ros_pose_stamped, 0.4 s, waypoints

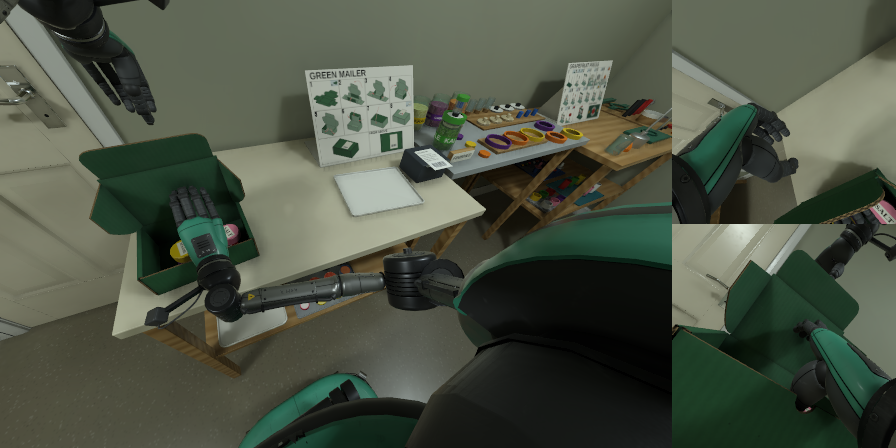R 561 48 73, 84 4 -54, 54 1 84, 96, tips 14 -35 108, 21 130 107, 4 130 108, -12 131 104, -30 124 84. L 678 38 284, 1 1 -100, -100 1 -1, 35, tips 15 -22 124, 21 -72 126, 4 -72 125, -12 -73 122, -27 -75 109. Base. Head -30 42. Camera 129 -42 483, 55 -37 -75, -50 -87 7
right_pose: {position: {x: 0.5613, y: 0.0480, z: 0.0732}, orientation: {x: 0.608, y: 0.631, z: 0.351, w: 0.330}}
right_gripper: {position: 0.0960}
right_thumb: {thumb_x: 0.0143, thumb_y: -0.0350, thumb_z: 0.1076}
right_index: {index_x: 0.0207, index_y: 0.1300, index_z: 0.1067}
right_middle: {middle_x: 0.0040, middle_y: 0.1303, middle_z: 0.1080}
right_ring: {ring_x: -0.0123, ring_y: 0.1308, ring_z: 0.1044}
right_little: {little_x: -0.0304, little_y: 0.1242, little_z: 0.0844}
left_pose: {position: {x: 0.6782, y: 0.0375, z: 0.2842}, orientation: {x: -0.703, y: 0.711, z: 0.001, w: 0.009}}
left_gripper: {position: 0.0354}
left_thumb: {thumb_x: 0.0152, thumb_y: -0.0219, thumb_z: 0.1244}
left_index: {index_x: 0.0210, index_y: -0.0723, index_z: 0.1258}
left_middle: {middle_x: 0.0042, middle_y: -0.0722, middle_z: 0.1252}
left_ring: {ring_x: -0.0121, ring_y: -0.0730, ring_z: 0.1215}
left_little: {little_x: -0.0274, little_y: -0.0749, little_z: 0.1093}
base: {forward: 0.0000, left: 0.0000, turn_left: 0.000}
head: {pan: -0.524, tilt: 0.734}

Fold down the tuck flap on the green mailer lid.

right_pose: {position: {x: 0.5618, y: 0.0479, z: 0.0687}, orientation: {x: 0.606, y: 0.630, z: 0.352, w: 0.334}}
right_thumb: {thumb_x: 0.0158, thumb_y: -0.0404, thumb_z: 0.1020}
right_index: {index_x: 0.0207, index_y: 0.1301, index_z: 0.1067}
right_middle: {middle_x: 0.0040, middle_y: 0.1300, middle_z: 0.1085}
right_ring: {ring_x: -0.0122, ring_y: 0.1307, ring_z: 0.1049}
right_little: {little_x: -0.0303, little_y: 0.1249, little_z: 0.0838}
left_pose: {position: {x: 0.6763, y: 0.0389, z: 0.2799}, orientation: {x: -0.703, y: 0.711, z: 0.001, w: 0.008}}
left_thumb: {thumb_x: 0.0153, thumb_y: -0.0215, thumb_z: 0.1244}
left_index: {index_x: 0.0210, index_y: -0.0725, index_z: 0.1259}
left_middle: {middle_x: 0.0042, middle_y: -0.0720, middle_z: 0.1252}
left_little: {little_x: -0.0272, little_y: -0.0744, little_z: 0.1091}
